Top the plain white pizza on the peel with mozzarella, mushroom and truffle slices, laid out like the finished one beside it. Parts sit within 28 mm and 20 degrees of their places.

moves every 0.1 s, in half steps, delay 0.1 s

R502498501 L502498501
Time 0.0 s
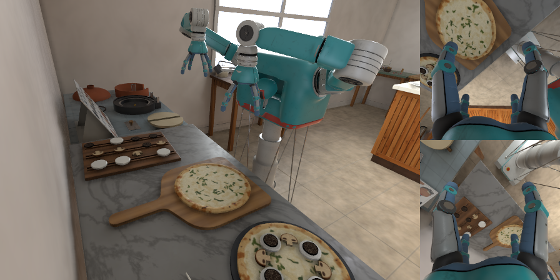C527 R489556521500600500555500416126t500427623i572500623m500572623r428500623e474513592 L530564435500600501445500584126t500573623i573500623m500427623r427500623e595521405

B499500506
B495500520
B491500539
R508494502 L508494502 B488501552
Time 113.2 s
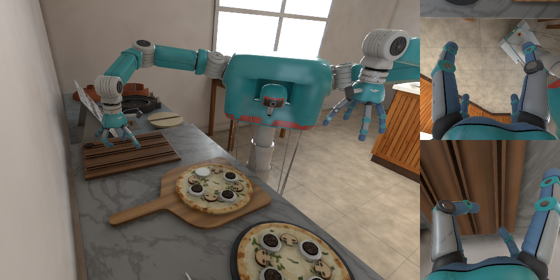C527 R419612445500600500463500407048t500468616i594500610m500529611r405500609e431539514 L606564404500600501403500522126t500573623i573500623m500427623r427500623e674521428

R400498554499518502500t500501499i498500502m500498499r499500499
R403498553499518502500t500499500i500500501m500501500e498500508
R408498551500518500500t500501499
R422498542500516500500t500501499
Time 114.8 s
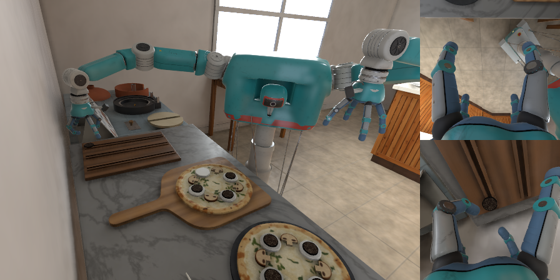C527 R383614464500600500439500421047t500469611i596500609m500530611r408500612e431543516 L606564404500600501403500522126t500573623i573500623m500427623r427500623e674521428

R501542503
R501542503
R499540502
R499530502
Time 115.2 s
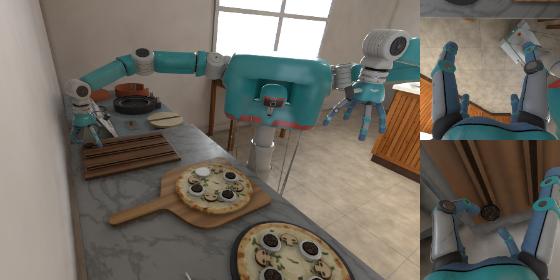C527 R383624464501600500439500421047t500469611i596500609m500530611r408500612e431548515 L606564404500600501403500522126t500573623i573500623m500427623r427500623e674521428

R500516500
hold
hold
Rt500503500m500496500r496500496
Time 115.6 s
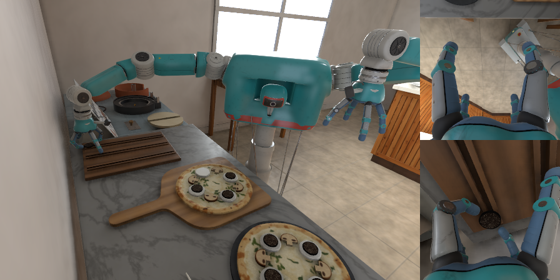C527 R383629464501600500439500421047t500469611i596500609m500530611r408500612e431551513 L606564404500600501403500522126t500573623i573500623m500427623r427500623e674521428

Rt500511500m500488500
R501498503m500488500
Rt500506500m500492500
Rt500500499m500498498
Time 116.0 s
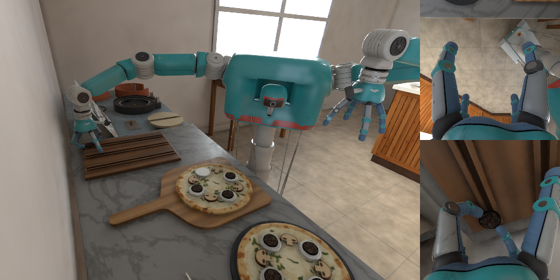C527 R383629464501600500439500421033t500477611i596500609m500523612r408500612e431551513 L606564404500600501403500522126t500573623i573500623m500427623r427500623e674521428

Rt500501498i497500502m500496497r498500498
Ri496500504r499500499
Rt500503499i495500504r501500500
Ri495500504
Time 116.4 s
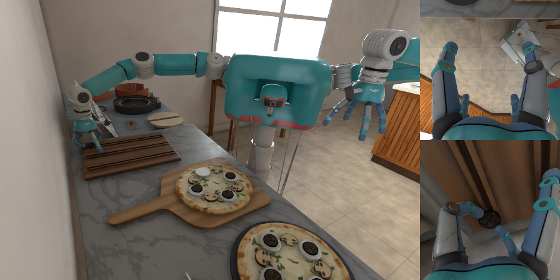C527 R383629464501600500439500421032t500477611i594500610m500522611r409500613e431551513 L606564404500600501403500522126t500573623i573500623m500427623r427500623e674521428

hold
Rt500502499i496500503r498500498
hold
R499490502
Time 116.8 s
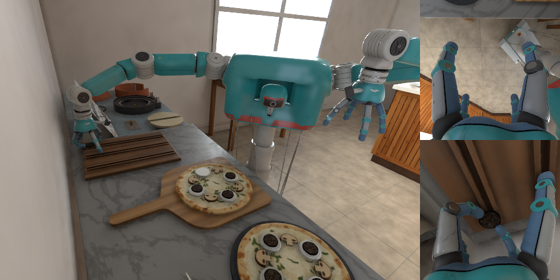C527 R383629464501600500439500421032t500477611i590500614m500522611r413500616e431551513 L606564404500600501403500522126t500573623i573500623m500427623r427500623e674521428

R499480502
R504458500
R515440496t500501500i499500501m500498500
R541434489t500502501i509500493m500498501r491500492
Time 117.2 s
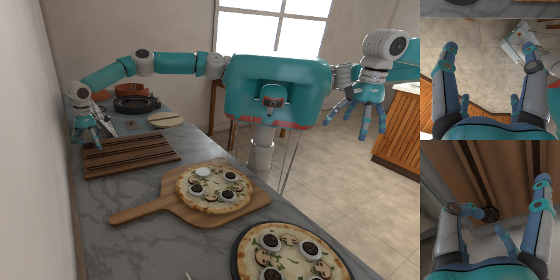C527 R383623464500600500439500421027t500479610i588500615m500519610r413500616e431548515 L606564404500600501403500522126t500573623i573500623m500427623r427500623e674521428

R569442482t500504501m500498501e499446533
R587462476t500504501i507500494m500498501
R596484471t500501499i502500498m500497499r495500496
R584494474t500499500i501500499m500500501r495500496
